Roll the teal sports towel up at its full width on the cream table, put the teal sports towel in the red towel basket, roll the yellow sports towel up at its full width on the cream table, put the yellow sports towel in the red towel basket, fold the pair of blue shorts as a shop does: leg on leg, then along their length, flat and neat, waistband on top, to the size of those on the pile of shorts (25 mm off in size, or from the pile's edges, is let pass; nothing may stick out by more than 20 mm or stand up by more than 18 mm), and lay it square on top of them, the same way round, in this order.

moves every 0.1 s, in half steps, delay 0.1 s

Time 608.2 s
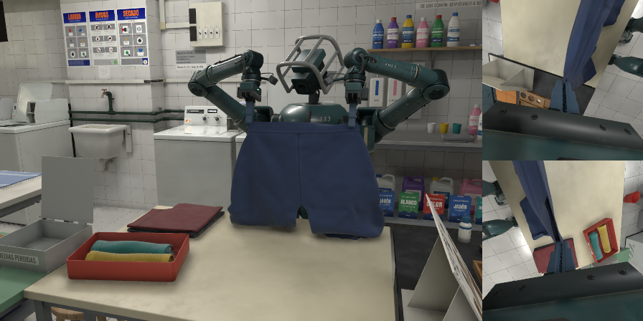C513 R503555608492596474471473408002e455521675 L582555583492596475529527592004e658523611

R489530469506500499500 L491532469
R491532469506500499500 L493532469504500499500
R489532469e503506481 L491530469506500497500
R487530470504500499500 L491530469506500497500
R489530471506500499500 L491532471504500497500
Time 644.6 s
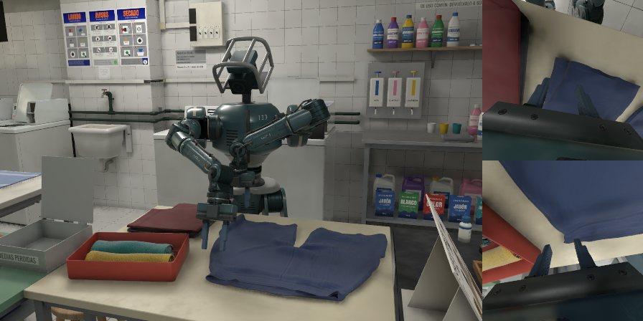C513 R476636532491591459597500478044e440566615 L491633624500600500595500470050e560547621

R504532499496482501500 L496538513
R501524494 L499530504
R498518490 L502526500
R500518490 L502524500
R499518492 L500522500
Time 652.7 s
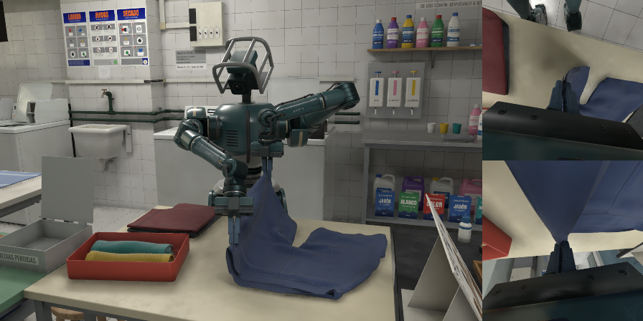C513 R492628526498585447600500497003e449564615 L518605619501600500595499469005e590533633

B509521500
B511525501
B514529501
B515532501
B516535500
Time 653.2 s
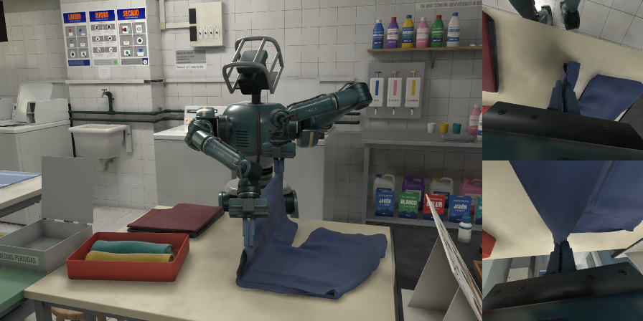C513 R504628522498585447600500497003e460564610 L529605614501600500595500470005e601533629

B517537500
B518538500
B518538501
B518537501
B517536501
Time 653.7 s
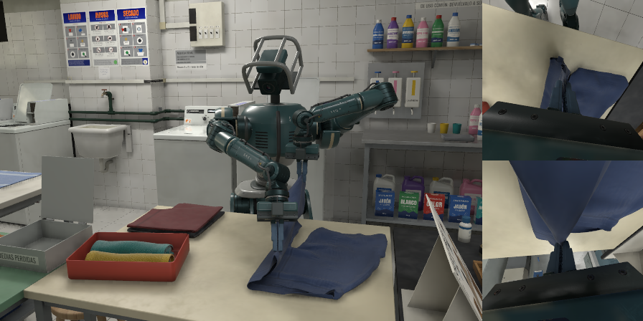C513 R524628513498585447600500497003e480564601 L549605606500600500595500470005e621533621

B516535500
B515532500
B513529500
B511524501
B509520501
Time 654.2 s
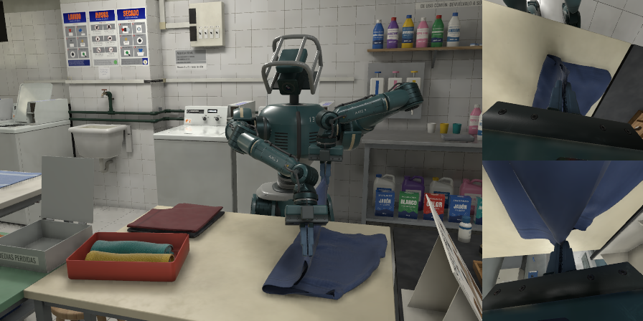C513 R542628506498585447600500497003e498564594 L567605598500600500595500470005e639533613

B507515500
B505510500
B503505500
hold
hold
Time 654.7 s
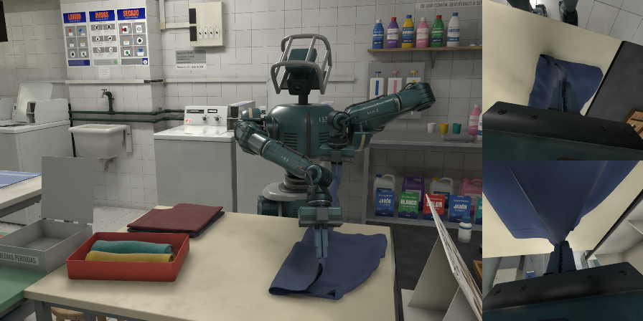C513 R549628503498585447600500497003e505564590 L574605595500600500595500470005e646533610

hold
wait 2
R500500500
R498500500 L498500500
R494500501 L494500501 B501502500
R490500504 L490500504 B502504500
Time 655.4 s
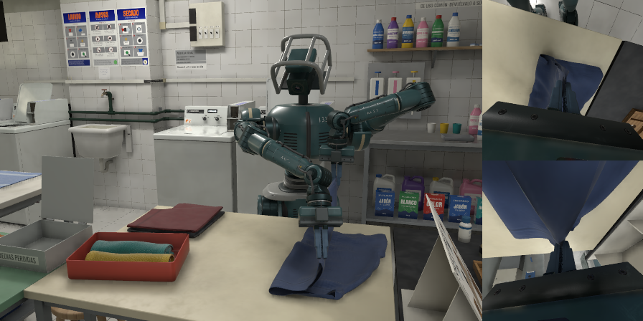C513 R549628503498585447600500497003e505564590 L574605595501600500595500470005e646533610

R487500504 L487500506 B503507500
R481500507 L481500507 B503509500
R477500508 L477498508 B504512500
R475500508 L473498511 B505513500
R473500509 L473500511 B506514500
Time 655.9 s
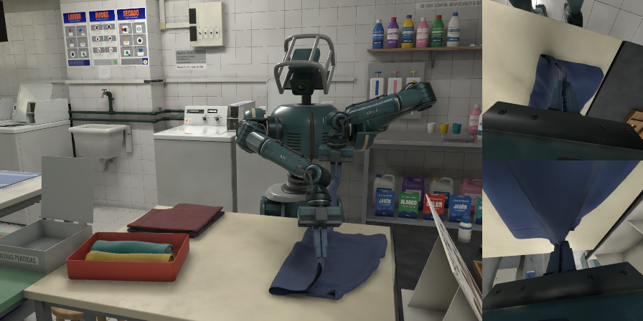C513 R549628503498585447600500497003e503562589 L574605595501600500595500470005e646533607

R469500509 L471500509 B506514500
R469500511 L469500509 B506514500
R473500511 L471500511e471490495 B505514500
R475500510 L473500511 B505513500
R477500508 L477498510 B505512500
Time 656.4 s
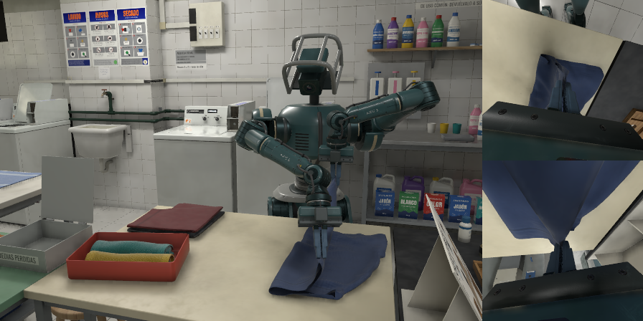C513 R549628503499585447600500497003e502560587 L574605595501600500595500470005e646532602

R481500507 L479498508 B504510500
R485502505 L485500505 B503508499
R488500504 L490500504 B502505499
L494500503
hold
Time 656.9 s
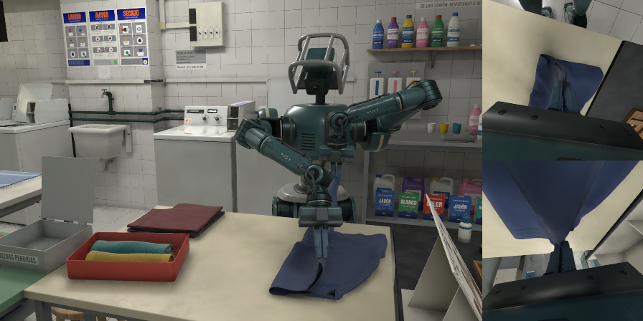C513 R549628503498585447600500497003e502558586 L574605595501600500595500470005e646531599

hold
hold
hold
R500500500 L500500500
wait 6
L502502500
R504504499500502500500 L512510496500500502500
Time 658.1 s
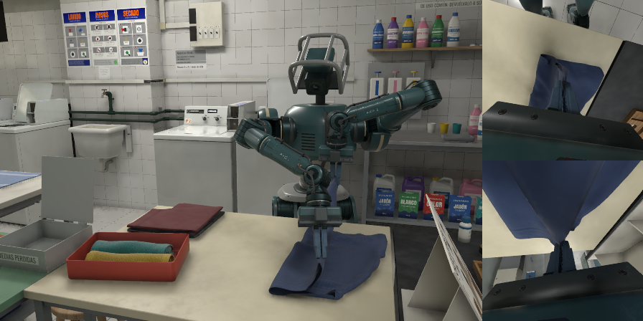C513 R548628503498585447600500497003e502558586 L574605595501600500595500470005e646531599

R506508499500504500500 L521518492501500506500
R508512499500504500500 L527522491501500506500
R508512497500504500500 L527522491503500506500
R508510499500506500500 L527522491503500506500
R508510499500506500500 L529524491501500506500
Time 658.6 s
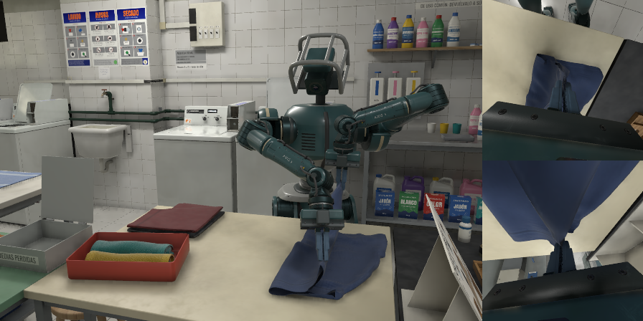C513 R550630502497585448600500494003e504560586 L578609593497600502595504470005e653535599

R508510499500504500500 L529524491501500506500
R508512499502504500500 L527524491501500506500
R510510498502504500500 L527524491501500506500e534516509
R510510498500506500500 L527524491501500506500e530514509
R508510497500506500500 L527522491503500508500
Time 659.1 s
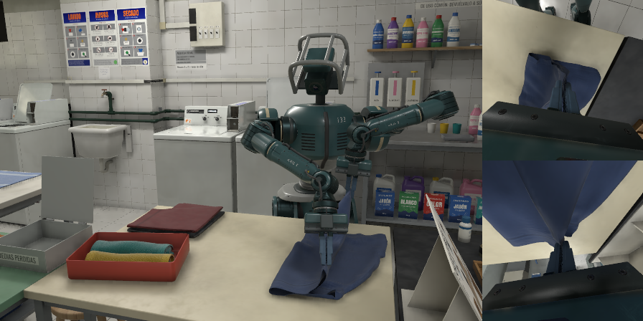C513 R552633502495586449599500490003e508562585 L586615591491600503595509470005e662540601

R506512497500504500500 L527522491503500508500
R506512499500504500500 L525524492501500506500
R506510499500504500500 L521526492501500506500
R506508501502504500500 L517526495501500508500
R506508501502504500500 L519526493503500508500
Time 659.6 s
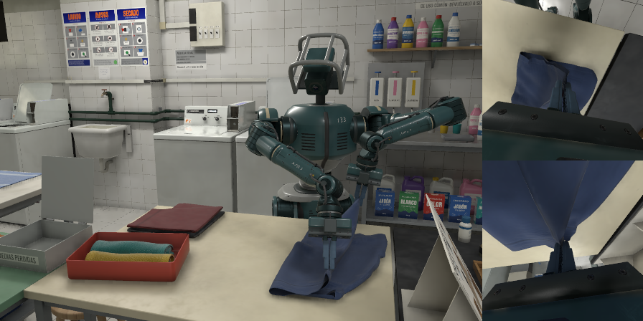C513 R554636502493586449599500485003e512565585 L592622589484599505594517470005e672547604

R506510499500504500500 L519526495503500508500
R504510499500504500500 L519526493501500508500
R504510499500504500500 L519526495501500508500
R506510499500504500500 L519526495503500508500e522516513
R506510501500504500500 L519526495503500508500
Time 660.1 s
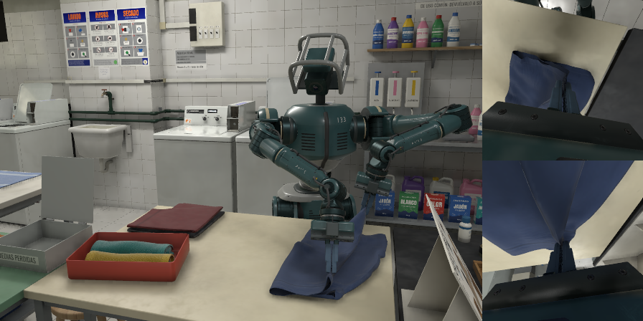C513 R555638502491586450598500482003e514567584 L597628587478597507593523470005e677553606

R504510499500504500500 L519526493501500508500
R504510499502504500500 L519526493501500508500
R506510501502504500500 L519524493503500508500
R506508501500504500500 L517524495503500506500
R504508499500504500500 L514522498501500506500
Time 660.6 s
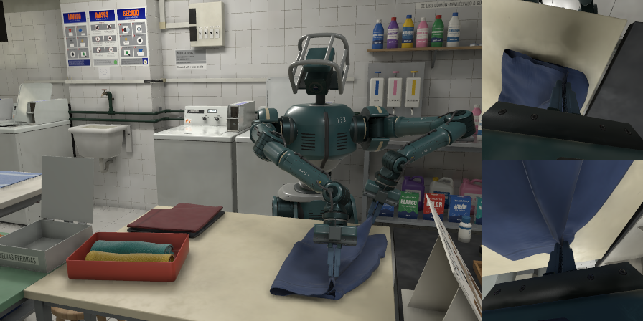C513 R557641502489587451598500479003e517569584 L602635585471595509591531471005e683558609

R502510500500504500500 L512522496501500506500
R504510499500504500500 L512522496501500506500
R504508499 L512522496503500506500
R504508499500502500500 L512520498501500506500
R502504500500502500500
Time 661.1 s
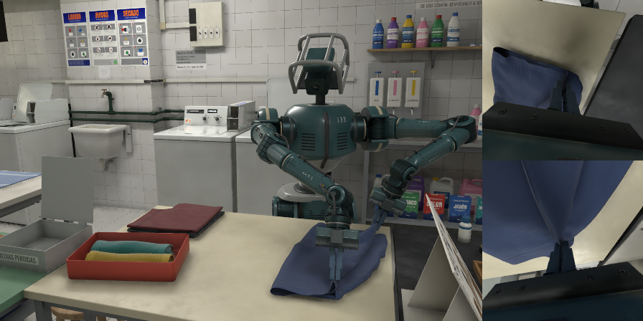C513 R558643502488587452597500476003e520571584 L605641585466593511589536471005e686563612

L502504500
hold
R500500500
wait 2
R502502500 L504502499502500502500
R504504499 L508506497503500504500
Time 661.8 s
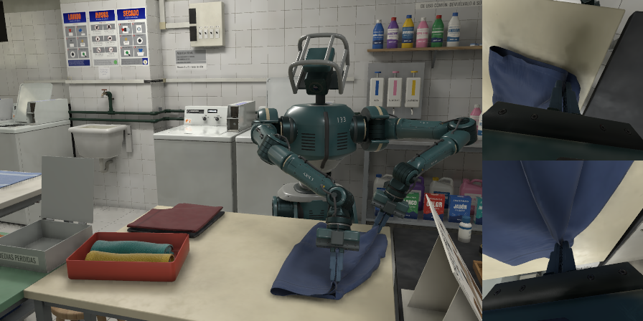C513 R558644502487587452597500475003e520572585 L606643584464593511588537471005e687564612

R504506499 L510508496503498506500
R504504499500500500510 L508506499503498504505
R506502499500500500506 L508504499500500498500
R508502499500500500510 L510500496499500494511
R510502498 L510498496499500492500
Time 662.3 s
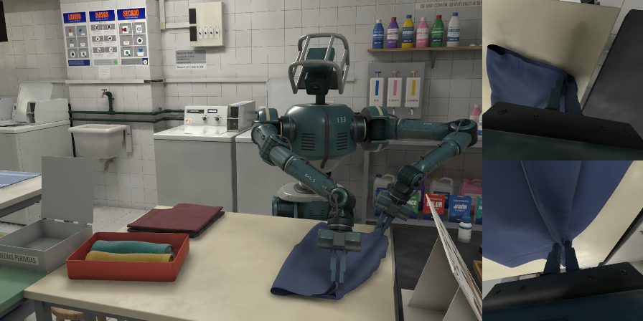C513 R559645501487587452597500475008e522573585 L608644584463592512588539472014e688566614

R510500496500500500517 L510498496496500490513e493482493
R512500496 L513500496496500487500
R513500496500500500510 L519500495495500483514
R516502497 L521500492495500481500
R515498495 L521498492493500483500
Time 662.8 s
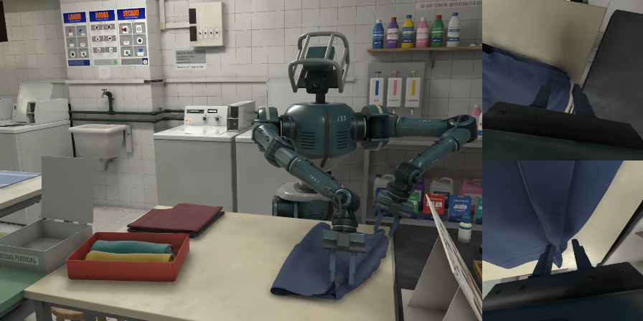C513 R562645501487587452597500475036e526574585 L612644582474596509592528472043e687562612

R513498496496498501500 L519498495496500487500
R513500496 L517500495496500488500
R513500496494496501500 L517500495496500490500
R513498496494496501504 L517500495498500490503
R512498496494494501500 L517500495498500490500
